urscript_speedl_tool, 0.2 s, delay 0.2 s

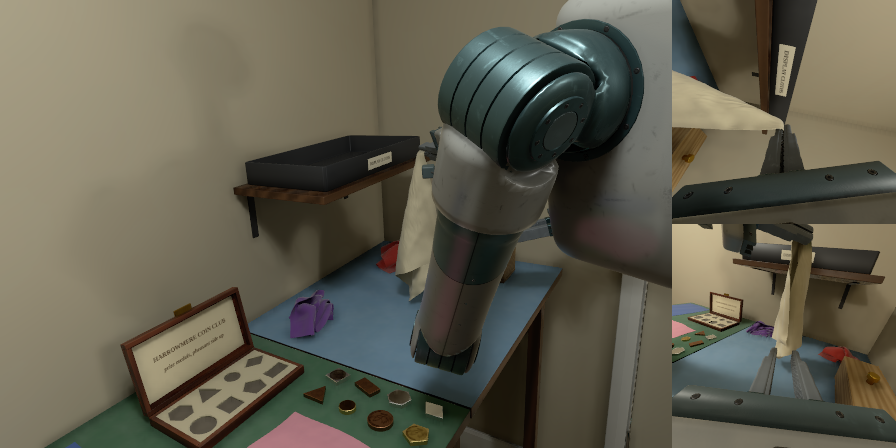R 358 402 1093, -93 26 26, 27 0 96, 26. L 199 189 1150, -24 3 97, -34 -94 -5, 2. Base. Camera 589, -2 30 95, 100 8 0

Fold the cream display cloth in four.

speedl(in_tool([0.000, 0.000, 0.000, 0.00, 0.00, 0.00]), a=5) # right
rq_move(203) # right
speedl(in_tool([0.000, 0.000, 0.000, 0.00, 0.00, 0.00]), a=5) # left
rq_move(244) # left
set_base([0.000, 0.000, 0.00])
